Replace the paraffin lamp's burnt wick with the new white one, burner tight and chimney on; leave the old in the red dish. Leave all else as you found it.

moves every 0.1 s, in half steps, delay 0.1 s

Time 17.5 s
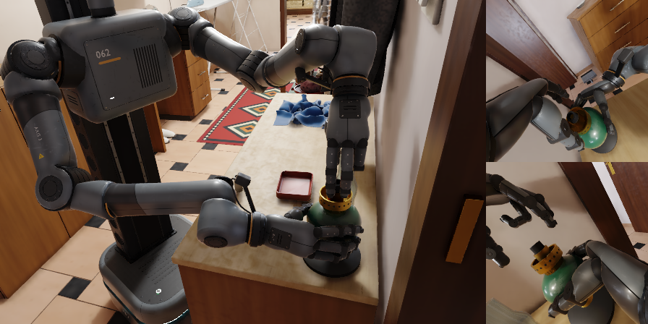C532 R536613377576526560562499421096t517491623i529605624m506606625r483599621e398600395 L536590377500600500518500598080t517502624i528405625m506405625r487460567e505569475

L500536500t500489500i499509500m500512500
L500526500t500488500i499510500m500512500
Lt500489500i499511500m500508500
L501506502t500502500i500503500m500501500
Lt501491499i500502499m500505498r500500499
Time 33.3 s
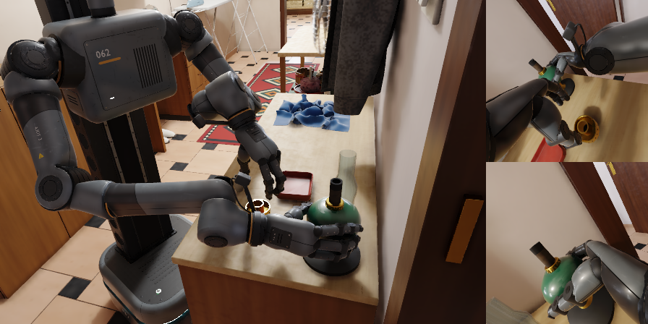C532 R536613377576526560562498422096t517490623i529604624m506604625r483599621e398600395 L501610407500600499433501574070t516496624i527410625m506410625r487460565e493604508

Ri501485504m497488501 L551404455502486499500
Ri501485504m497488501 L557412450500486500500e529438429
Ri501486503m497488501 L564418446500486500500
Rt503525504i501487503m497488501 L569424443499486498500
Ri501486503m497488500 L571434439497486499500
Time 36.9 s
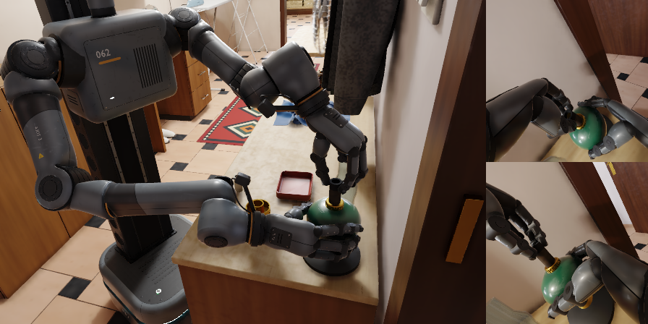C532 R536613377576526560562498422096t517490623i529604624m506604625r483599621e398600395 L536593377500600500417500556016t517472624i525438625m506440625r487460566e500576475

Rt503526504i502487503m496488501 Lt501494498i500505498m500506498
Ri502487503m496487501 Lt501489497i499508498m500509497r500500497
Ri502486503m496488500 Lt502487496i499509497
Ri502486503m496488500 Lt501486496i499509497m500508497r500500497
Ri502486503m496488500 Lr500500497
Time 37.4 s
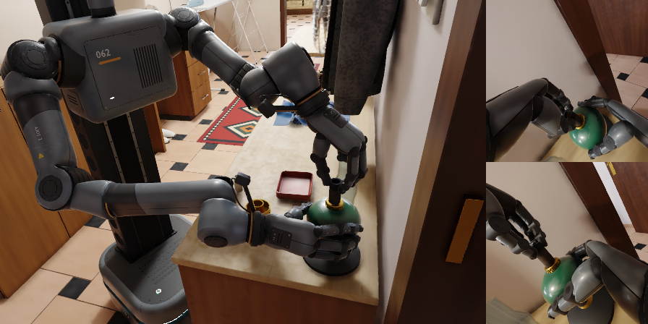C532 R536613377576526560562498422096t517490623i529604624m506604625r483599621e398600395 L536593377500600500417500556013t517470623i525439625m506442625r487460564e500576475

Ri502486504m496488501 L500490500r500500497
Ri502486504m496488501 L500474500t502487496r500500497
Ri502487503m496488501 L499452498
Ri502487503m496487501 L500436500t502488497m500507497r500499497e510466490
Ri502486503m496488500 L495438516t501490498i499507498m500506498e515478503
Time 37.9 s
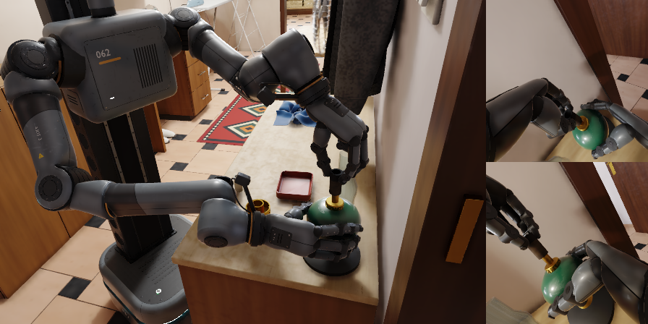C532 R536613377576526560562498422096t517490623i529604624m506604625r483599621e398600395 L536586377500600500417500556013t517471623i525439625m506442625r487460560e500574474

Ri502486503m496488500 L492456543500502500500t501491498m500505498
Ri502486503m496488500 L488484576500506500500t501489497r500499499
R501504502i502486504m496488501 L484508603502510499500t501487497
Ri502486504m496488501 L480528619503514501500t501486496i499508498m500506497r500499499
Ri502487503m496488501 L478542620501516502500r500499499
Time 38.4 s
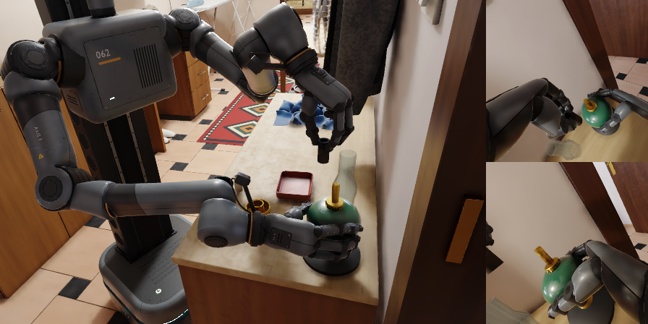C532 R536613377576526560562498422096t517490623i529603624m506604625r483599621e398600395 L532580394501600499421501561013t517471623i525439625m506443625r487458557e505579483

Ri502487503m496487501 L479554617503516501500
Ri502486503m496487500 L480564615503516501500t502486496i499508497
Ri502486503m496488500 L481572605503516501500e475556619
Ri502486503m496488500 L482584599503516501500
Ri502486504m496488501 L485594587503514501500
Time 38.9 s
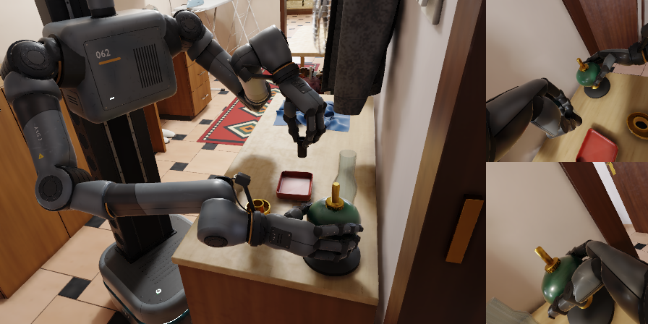C532 R536613377576526560562498422096t517490623i529604624m506604625r483599621e398600395 L527596424501600499431501572013t517471623i525440625m506443625r486457556e501598513

Ri502486504m496488501 L487604571501514502500t501488497i499507498m500505498
Ri502487503m496488501 L491596549501510502500t501490497m500504498
Ri503487503m496487501 L496578525503506501500i499506498
R500504500i502486503m496487500 L498552508
Ri502486503m496487500 L500526500
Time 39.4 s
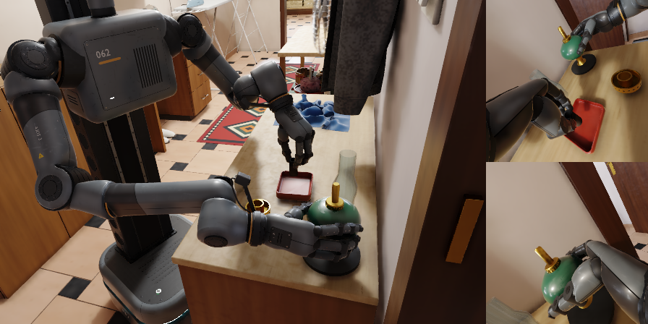C532 R536613377576526560562498422096t517490623i529604624m506604625r483599621e398600395 L524619438500600500438500578014t517471623i525440625m506443625r486457556e489606537

Ri502486503m496488500 L500506500
Ri502486504m496488501
Ri502486503m496488501
Ri503487503m496487501 L500508500
Ri503488503m496486501 L502522499
Ri503488503m496486501 L502530499
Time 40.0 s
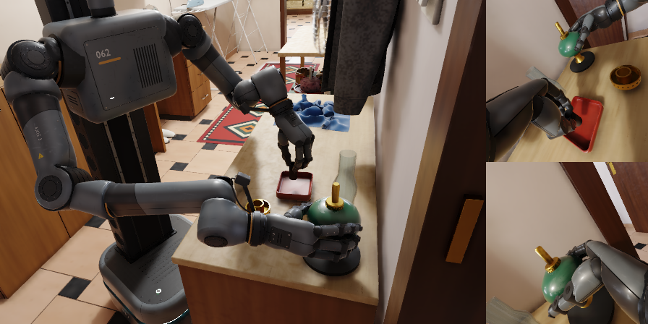C532 R536613378576526560562498422096t517491623i529603624m506605625r483599621e398600395 L524621438500600500437500578014t517471623i525439625m506443625r486457556e488606538

Ri503487503m496486501 L500524500
Ri503487503m496486501 L500518500
Ri503487503m496486501 L500514500
Ri503487503m496486501 L499510498
Ri503487503m496486501
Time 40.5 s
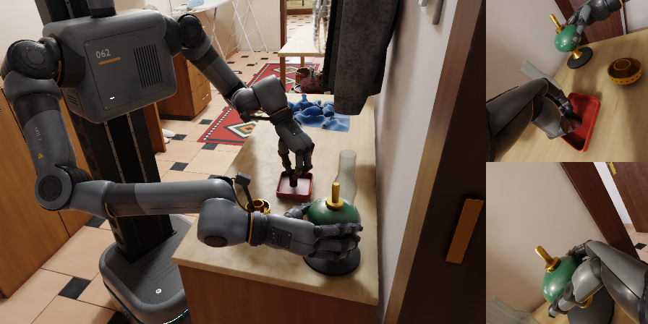C532 R535613378576526560562498422096t517491623i529603624m506605625r483599621e398600395 L524627438500600500437500578014t517471623i525439625m506443625r486457556e486607540

Ri503487503m496486501
Ri503487503m496486501 Lt501488497i499507498
Ri503487503m496486501 Lt501487497m500505498
Ri503487503m496486501 Lt501493499i500504499m500502499
Ri503487503m496486501 Lt501500500i500500499m500501500
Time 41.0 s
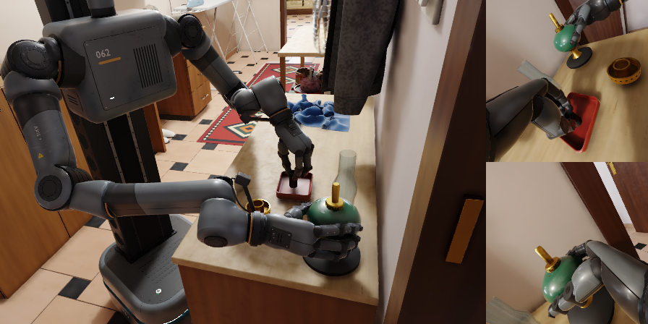C532 R535613378576526560562498422096t517491623i529603624m506605625r483599621e398600395 L524627438500600500437500578013t516471623i525440625m506443625r486457556e486607540

Ri503487503m496486501 Lt500501500i500499500m500499500
Ri503487503m496486501 L502500499t500501500i500498500m500498500
Ri503487503m496486501 L502496499t500502500i500498500m500497500
Ri503487503m495486501 L500486500t500503500i500497500m500497500
Ri503487503m495486501 L498470501t500508500i501490500m500488500r500501504
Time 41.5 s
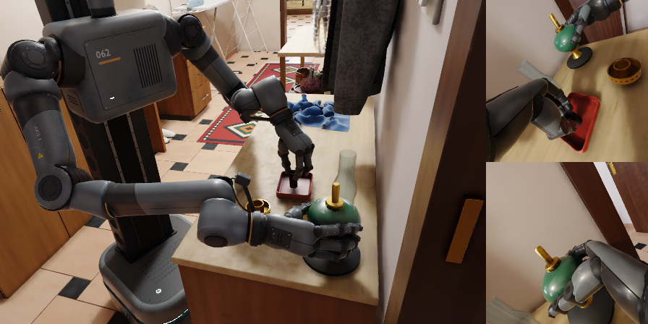C532 R535613378576526560562498422096t517491623i529603624m506605625r483599621e398600395 L524627438500600500437499578019t517474624i525437625m506440625r486457556e486607539

Ri503487503m495486501 L497452499t500512500i501486500m500483500r500501505
Ri503487503m495486501 L477442499t500513500i501486500m500483500r500501505
Ri503487503m495486501 L444440502500498500500t500507500i501491500r500501505
R502504499i503487503m495486501 L412450506t500502500r500501505
Ri503487503m495486501 L389466507500496500500r500501504
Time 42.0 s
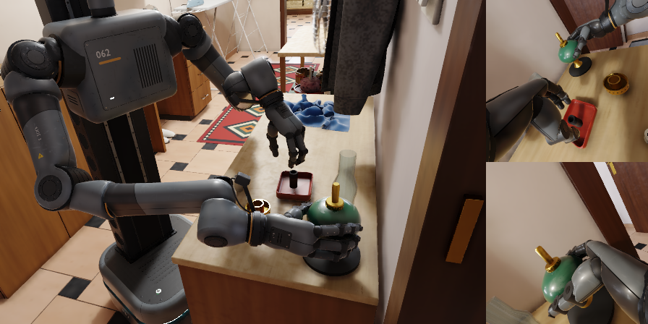C532 R536613378576526560562498422096t517491623i529603624m506605625r483599621e398600395 L516613438500600500437500578051t516488624i527420625m506420625r487459563e488606537

Ri503487503m495486501 L384486506
Ri503487503m495486501 L386504505501498502500
Ri503487503m495486501 L408522504501498502500
Ri503487503m495486501 L444534502e485506513
Ri503487503m495486501 L473532501
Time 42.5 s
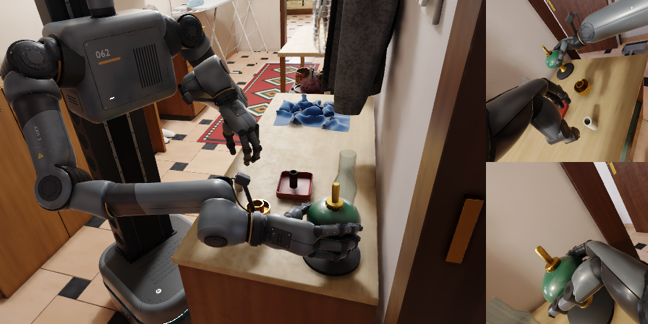C532 R536613378576526560562498422096t517491623i529603624m506605625r483599621e398600395 L488612440500600500435501576051t517487624i527420625m506419625r487460566e482610536

Ri503487503m495486501 L491518500
Ri503487503m495486501
Ri503487503m495486501
Ri503487503m495486501
Ri503487503m495486501
Ri503487503m495486501
Ri503487503m495486501 L503502498
Ri503487503m495486501 L503502496
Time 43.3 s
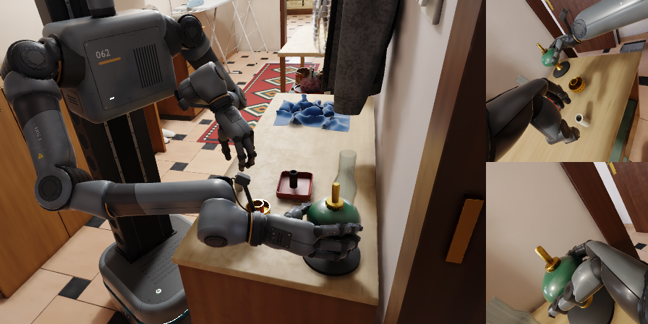C532 R536613378576526560562498422096t517491623i529603624m506605625r483599621e398600395 L486616440500600500435500576051t517487624i527420625m506419625r487460566e481611538

Ri503487503m495486501
Ri503487503m495486501
Ri503487503m495486501
Ri503487503m495486501 L500504500t500497500i500503500m500503500
Ri503487503m495486501 L499520494t500495500i500505500m500505500
Ri503487503m495486501 L498538488t500495500i500505500m500505500
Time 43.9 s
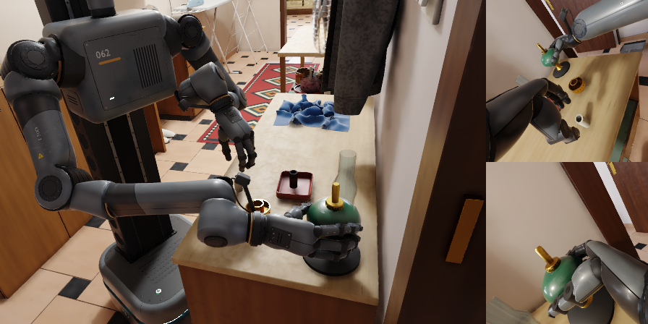C532 R536613378576526560562498422096t517491623i529603624m506605625r483599621e398600395 L486616440500600500435500576050t517487624i527420625m506420625r487460566e481611537

Ri503487503m495486501 L499546489t500495500i500505500m500505500
Ri503487503m495486501 L498546497t500496500i499505500m500505500
Ri504487503m495486501 L500538500t500496500i499505500m500506500
Ri504487503m495486501 L501526502t500496500i499506500m500506500
Ri504487503m495486501 L502514499t500496500i499506500m500506500
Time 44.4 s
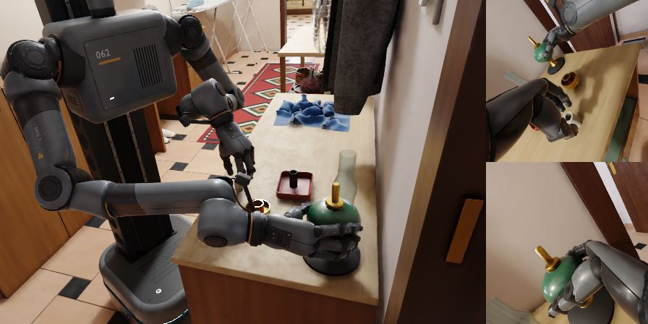C532 R536613378576526560562498422096t517491623i529603624m506605625r483599621e398600395 L486627438500600500435500576034t517480624i526429625m506429625r487460566e479611541

Ri504487503m495486501 Lt500495500i499506500m500506500
Ri504487503m495486501 Lt500495500i499506500m500506500
Ri504487503m495486501 L500500500t500495500i499506500m500506500
Ri504487503m495486501 Lt500495500i499506500m500506500
Ri504487503m495486501 Lt500495500i499506500m500506500
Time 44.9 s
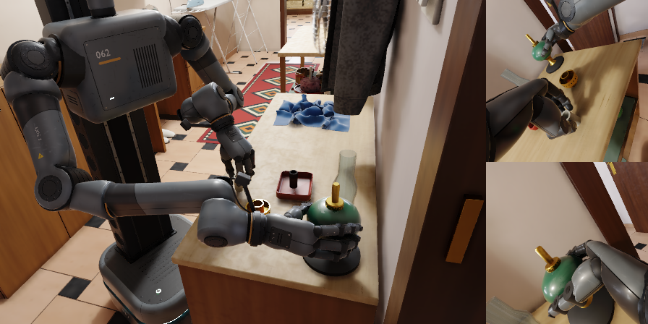C532 R536613378576526560562498422096t517491623i529603624m506605625r483599621e398600395 L486628438500600500435500576018t517473624i525438625m506438625r487460566e478611542

Ri504487503m495486501 Lt500500499i499507499m500500499
Ri504487503m495486501 Lt500493498i500503499m500503498
Ri504487503m495486501 Lt501487497i500504498m500506497r500500497
Ri504487503m495486501 Lt502486497
Ri504487503m495486501 Lr500500497
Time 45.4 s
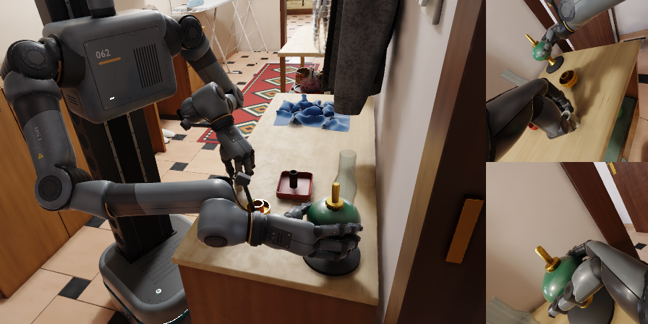C532 R536613378576526560562498422096t517491623i529603624m506605625r483599621e398600395 L486628438500600500435500576014t516472624i524442625m506440625r487460566e478611542

Ri504487503m495486501 Lt501489497i500505498r500500497
Ri504487503m495486501 L502496499r500500497
Ri504487503m495486501 L502480499r500500497
Ri504487503m495485501 L503458496
Ri504487503m495485501 L508430491500498500500r500499497
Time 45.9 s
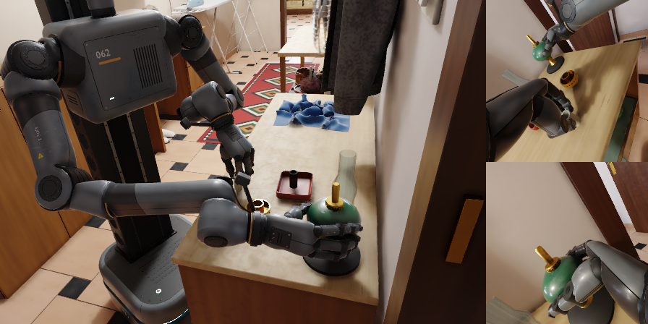C532 R536613378576526560562498422096t517491623i529603624m506605625r483599621e398600395 L486627438500600500435500576013t517471624i525442625m506440625r487460560e478611541

Ri504487503m495485501 L517410481500496500500e531498428
Ri504487503m495485501 L528402464500494500500m500507497e539492402
Ri504487503m495485501 L541402450500490500500m500506497r500499499
Ri504487503m495485501 L550410438501490502500
Ri504488503m495486501 L555418430500490500500r500499499
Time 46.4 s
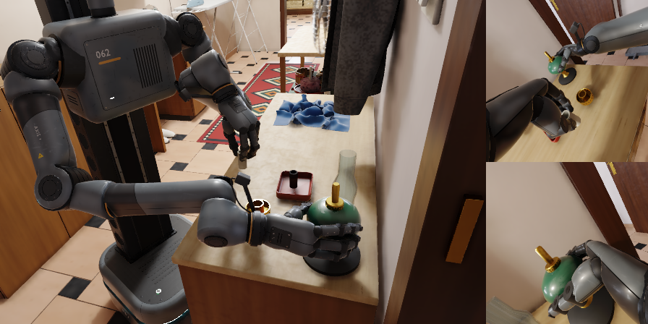C532 R536613378576526560562498422096t517491623i529603624m506605625r483599621e398600395 L492604431500600499431500573013t517471624i525442625m506440625r487458557e486610521

Ri504487503m495485501 L559428425500490500500
Ri504487503m495486501 L564434423500490500500
Ri504487503m495485501 L567440419500488500500t500487496i500506498m500507497
Ri504487503m495485501 L568448416499488498500t501486496i499507498m500508497
Ri504488503m495485501 L570454412499490498500t501485496
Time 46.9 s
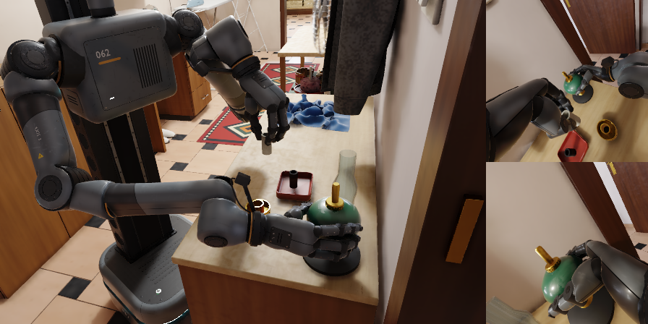C532 R536613378576526560562498422096t517491623i529603624m506605625r483599621e398600395 L507585411499600501425499566013t517471623i525442625m506440625r486458556e495597493

Ri504488503m495485501 L573460413497490499500
Ri504487503m495485501 L575466409497490499500e519426444
Ri504487503m495485501 L574476410496490497500e514424448
Ri504487503m495485501 L571490414496492497500
Ri504488503m495486501 L561506425496494497500e504440466
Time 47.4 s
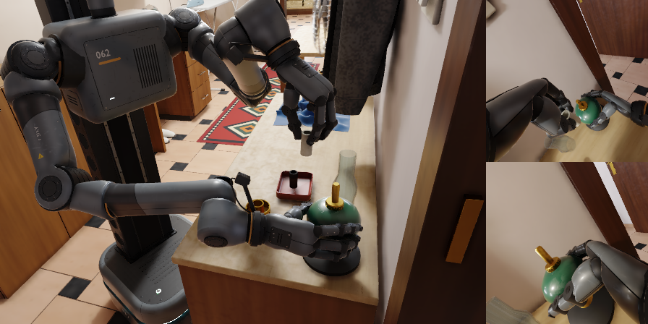C532 R536613378576526560562498422096t517491623i529603624m506605625r483599621e398600395 L526574387499600501419499559013t517470623i524442625m506440625r486458556e500577475

Ri504488503m495485501 L543522450e510460485
Ri504488503m495485501 L526530476e507490501
Rt502524504i504487503m495485501 L513536490e501510506
Ri504487503m495485501 L505534497t501488497i500506498
Ri504487503m495485501 L503520501500500500500t500490497i500505498m500506497
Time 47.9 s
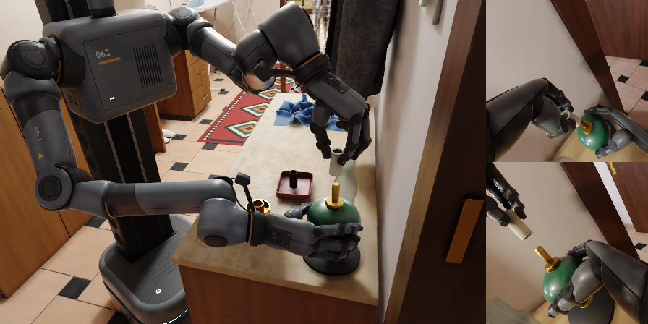C532 R536613378576526560562498422096t517491623i529604624m506605625r483599621e398600395 L535579376500600500417500556013t517470623i524442625m506440625r486458556e501568471

Ri504488503m495486501
Ri504488503m495486501 L502502499
R502504499i504488503m495485501 Lm500506498
Rt503524504i504487503m495485501
Ri504487503m495485501 L501504502
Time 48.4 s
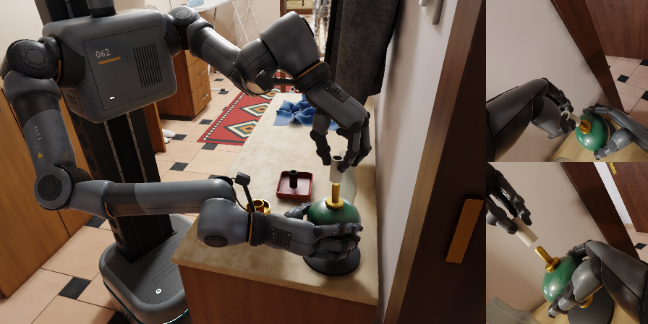C532 R535613378576526560562498422096t517491623i529604624m506605625r483599621e398600395 L536581376500600500417500556013t516471623i524442624m506440625r486458556e501570471

Ri504487503m495485501 L502508503
Ri504488503m495486501 L504512503
Ri504488503m495486501 L503512501
Ri504488503m495485501 L502512499
Ri504487503m495485501 L500510500
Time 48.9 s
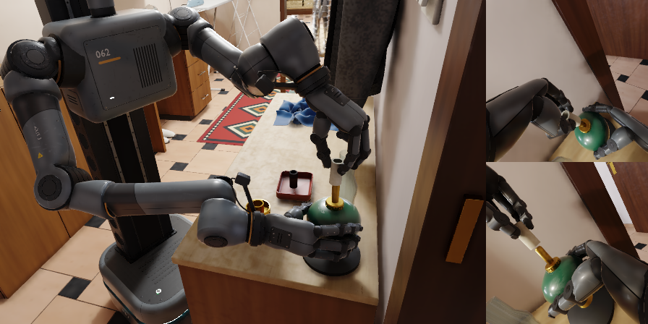C532 R535613378576526560563498422096t517491623i529604624m506605625r483599621e398600395 L536583376500600500417500556013t516471623i524442624m506440625r486458556e501571472

Ri504487503m495485501 L500512500t502489498i500504499
Ri504487503m495485501 L502512499
Ri505488503m495485501 L502512499
Ri505488503m494486501 L500512500
Ri505488503m494486501 L500512500
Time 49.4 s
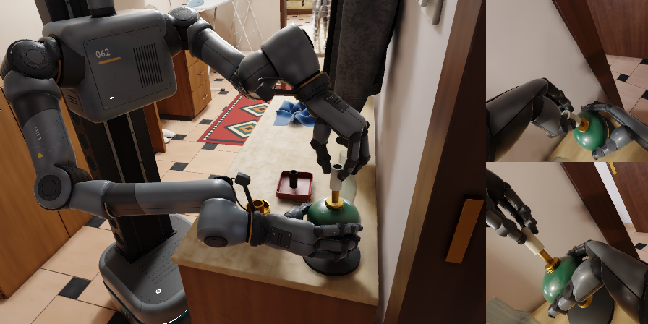C532 R535613378576526560563498422096t517490623i529603624m506605625r483599621e398600395 L536586376500600500417500556013t517471624i525441625m506440625r486458556e500572473

Ri505487503m494485501 L502512499
Ri505487503m494485501 L502512499
Ri505487503m494485501 L500512500
Ri505488503m494486501 L500510500
Ri505488503m494486501 L502510499
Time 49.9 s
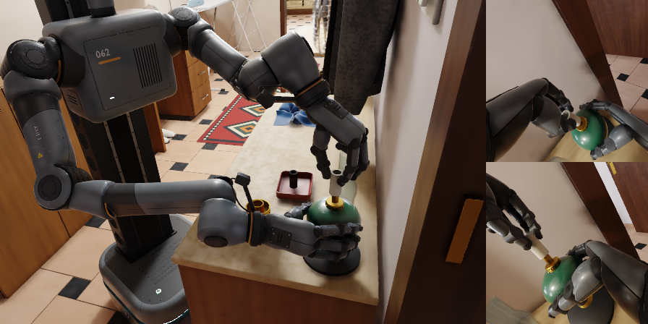C532 R535613378576526560563498422096t517490623i529603624m506605625r483599621e398600395 L536589376500600500417500556013t517471624i525441625m506440625r486458556e500574473

Ri505488503m494485501 L502512499
Ri505487503m494485501 L500512500
Ri505487503m494485501 L500512500
Ri505487503m494485501 L502512499
Ri505488503m494485501 L502512499
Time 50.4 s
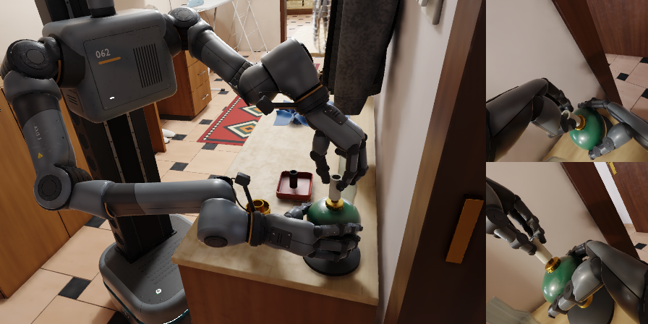C532 R535613378576526560563498422096t517491623i529603624m506605625r483599621e398600395 L536592376500600500418500557013t517471624i525441625m506440625r486458556e500575474

Ri505488503m494485501 L500512500
Ri505488503m494486501 L500510500
Ri505487503m494485501 L502510499
Ri505487503m494485501 L502510499
R502502499500500500500i505487503m494485501 L502500499t500487496i500506498m500507497
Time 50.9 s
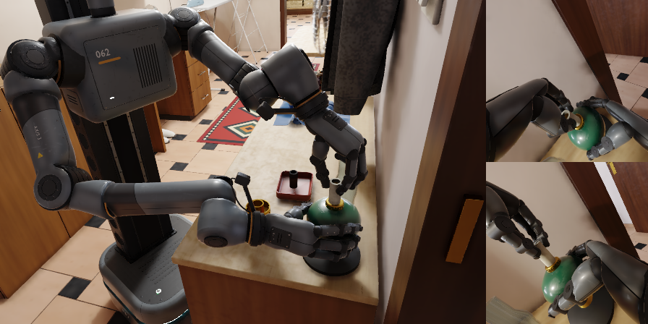C532 R535613378576526560563498422096t517491623i529604624m506605625r483599621e398600395 L536594376500600500418500557013t517471624i525442625m506440625r486458556e499576474

Ri505487503m494485501 Lm500508497
Ri505487503m494485501 L502502499
Ri505488503m494485501
Ri505488503m494485501
Ri505488503m494485501
Rt501524504i505487503m494485501 Lt501489497i500505498m500506497
Ri505487503m494485501 L501500502t500496499i500502499m500502499
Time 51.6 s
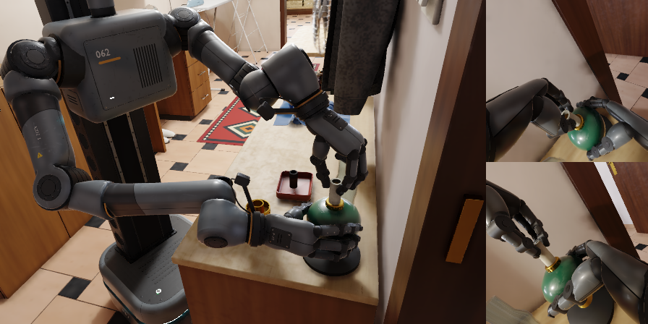C532 R535613378576526560563498422096t518491623i529604624m506605625r483599621e398599394 L536594376500600500418500557013t516471623i524442625m506440625r486458556e499576474

Ri505487503m495485501 Lt500501500i500499500m500499500
Ri505488503m495485501 Lt500501500i500499500m500499500
Ri505488503m495485501 L502500499t500501500i500498500m500498500
Ri505488503m495485501 L502490499t500502500i500497500m500498500
Ri505487503m495485501 L500478500t500505500i501494500m500494500r500500501
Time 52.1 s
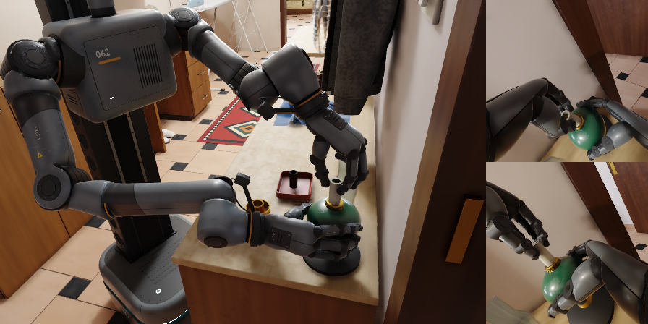C532 R535613378576526560563498422096t517490623i529604624m506605625r483599621e398599394 L536594376500600500417500556017t516473624i525440625m506438625r486458556e499576474

Ri505487503m495485501 L497462502t500509500i501487500m500489500r500501505
Ri505488503m495485501 L491448508t500513500i502484500m500485500r500503506
Ri505488503m495485501 L467452530500504500500t501516500i502482500m500484500r500502507
Ri505488503m495485501 L441464554500508500500t501517500i502483500m500483500r500501505
Ri505488503m495486501 L422486574500512500500t500518500i502483500m500483499
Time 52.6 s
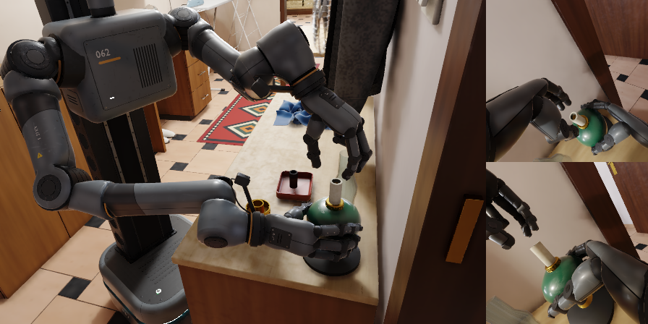C532 R535613378576526560563498422096t517490623i529604624m506605625r483599621e398599394 L532583379500600500418500557049t516487624i526422625m506421625r487460563e500575474

Ri505487503m495485501 L414508580502514499500t500517499i501486500m500483499r500500502
Ri505487503m495485501 L412534580503516501500t500510500i501490500e491566562
Ri505487503m495485501 L417554577503516501500t500503500
Ri505488503m495485501 L425576570504516503500i500498500
Ri505488503m495485501 L437594559504516503500
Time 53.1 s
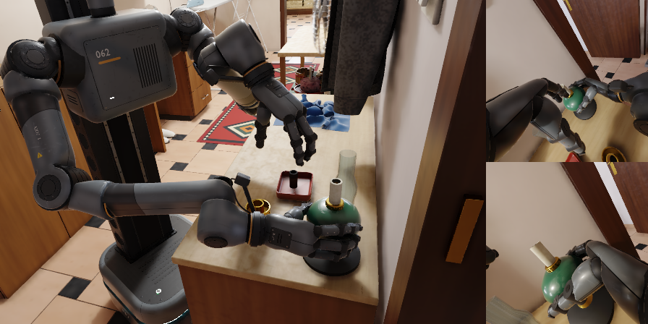C532 R535613378576526560563498422096t517490623i529603624m506605625r483599621e398599394 L510587399501600499426502567092t517508623i528400625m506400624r487460566e499592490

Ri506488503m495485501 L454608540503516501500
Rt501524504i506487503m495485501 L467614528503514501500
Ri506487503m495485501 L481598515501510502500
Ri506488503m495485501 L493572508
Ri506488503m495485501 L499542503
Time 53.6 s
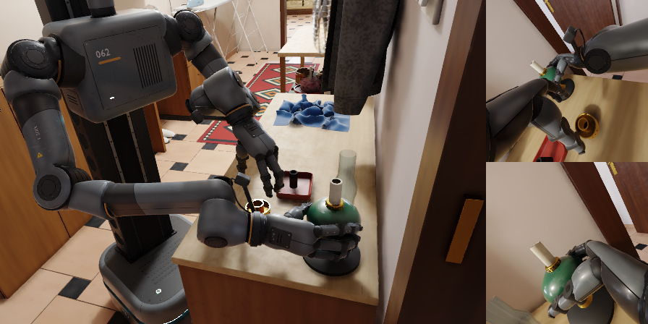C532 R535613378576526560563498422096t517490623i529603624m506605625r483599621e398599394 L499613409500600500435500576091t517507624i528400625m506399624r487460566e492605509

Ri506488503m495485501
Ri506488503m495485501
Ri506488503m495485501
Ri506487503m495485501 L500502500t500498500i500502500m500503500
Ri506487503m495485501 L500518500t500493500i499507500m500509500
Ri506488503m495485501 L502538499t500489500i499511500m500513501e500502516
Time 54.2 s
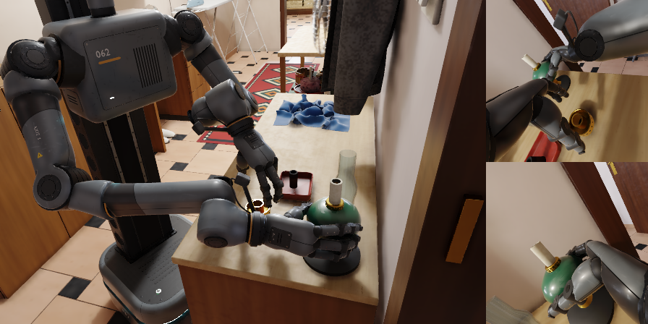C532 R535613378576526560563498422096t517490623i529604624m506605625r483599621e398599394 L499619410500600500436500577090t517507624i528401625m506400624r487460566e490606512

Ri506488503m495485501 L502548499t500490500i499511500m500513501
Ri506488503m495485501 L500546500t500490500i499510500m500512500
Ri506488503m495485501 L500536500t500489500i499511500m500512500
Ri506487503m495485501 L500528500t500490500i499510500m500512500
Ri506487503m495485501 L500516500t500501500m500501500
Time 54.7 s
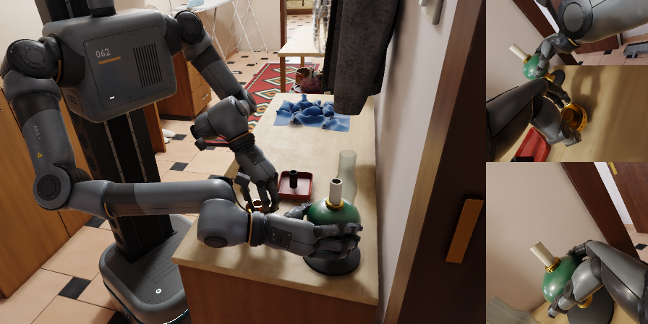C532 R535613378576526560563498422096t517491623i529604624m506605625r483599621e398599394 L499629410500600500436500576056t517491624i527418625m506419625r487460566e489607515

Ri506488503m495485501 Lt500492499i500501499m500504498r500500499
Ri506488503m495485501 Lt501480498i500506499m500509497r500500497
Ri506488503m495485501 Lt502471495i499510498m500513496
Ri506487503m495485501 Lm500513497r500500497
Ri506487503m495485501 Lt502471494i499514498m500516496r500500497
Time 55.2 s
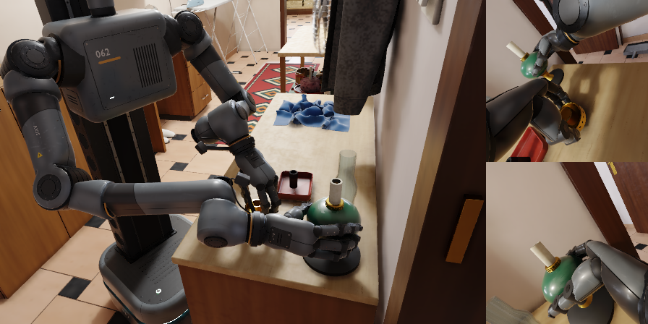C532 R535613378576526560563498422096t517491623i529604624m506605625r483599621e398599394 L498631410500600500436500577052t517489624i527421624m506421624r487460564e489608516

Ri506487503m494485501 L502500499t502471495r500500497
Ri506488503m494485501 L502484499r500500497
Ri506488503m494485501 L502460499
Ri506488503m494485501 L508426493500498500500r500499497
Ri506488503m494485501 L517404486500494500500
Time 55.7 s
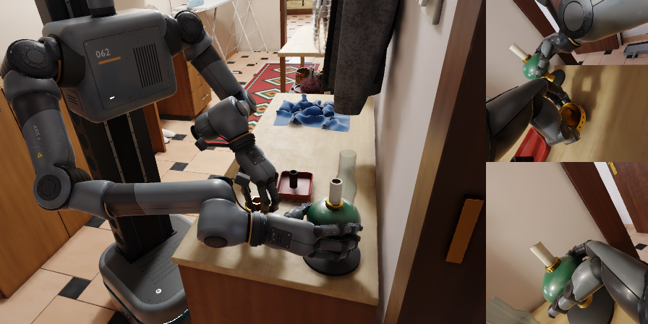C532 R535613378576526560563498422096t517490623i529604624m506605625r483599621e398599394 L499627410500600500436500576052t516489623i526421624m506421624r487460560e489607515

Ri506487503m494485501 L529396474500490500500
Ri506488503m494485501 L541394463500486500500r500499499
Ri506488503m494485501 L553398452500484500500e532446418
Ri506488503m494485501 L561406445500484500500
Ri506488503m494485501 L568414441500486500500
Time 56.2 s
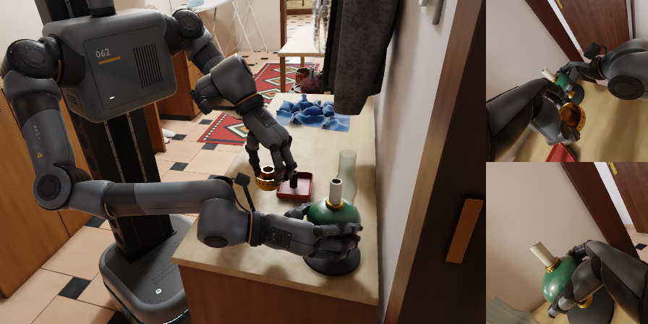C532 R535613378576526560563498422096t517491623i529604624m506605625r483599621e398599394 L508601402500600500428500570052t516489623i526421624m506421624r487458557e496598497

Ri506488503m494485501 L570424437500486500500
Ri506488503m494485501 L579432433500484500500t503471495r500499499
Ri506488503m494485501 L582442429499486498500
Ri506488503m494485501 L572464436497490499500
Ri506488503m494485501 L563484449497492499500
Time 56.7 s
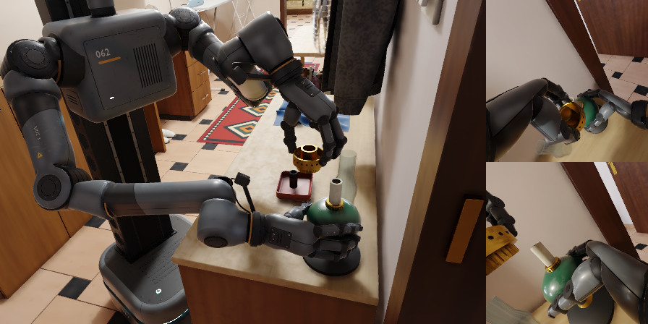C532 R535613378576526560563498422096t517490623i529604624m506605625r483599621e398599394 L527581385499600501419499559052t516489623i526421624m506421624r486457556e501578477

Ri506488503m494485501 L541512468
Ri506488503m494485501 L521530484
Ri506488503m494485501 L506536494
Ri506488503m494485501 L503534498
Ri506488503m494485501 L502520499
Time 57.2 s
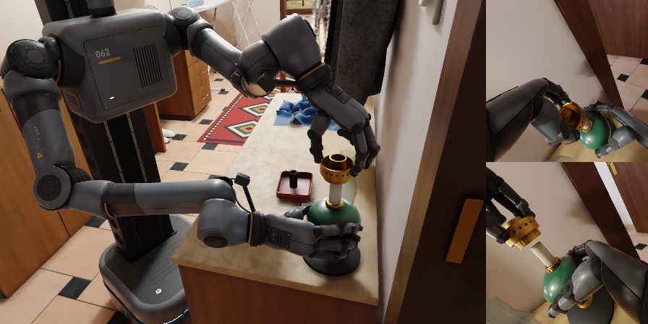C532 R535613378576526560563498422096t517490623i529604624m506605625r483599621e398599394 L536584377500600500417499556052t516489623i526421624m506421624r486457556e500572472

Ri506488503m494485501
Ri506488503m494485501
Ri506488503m494485501
Ri506488503m494485501 L500502500
Ri506488503m494485501 L500504500
Ri506488503m494485501 L501508502
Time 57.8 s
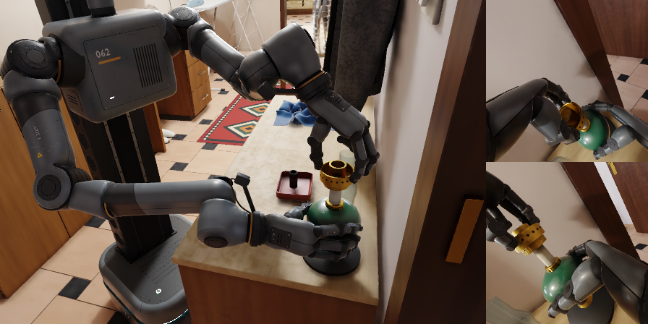C532 R535613378576526560563498422096t517490623i529604624m506605625r483599621e398599394 L536586377500600500417500556052t516489623i526421624m506421624r486457556e500573473

Rt501523504i506488503m494485501 L500510500
Ri506488503m494485501 L500510500
Ri507488503m494485501 L500510500
Ri507488503m494485501 L502512499
Ri507488503m494485501 L502512499
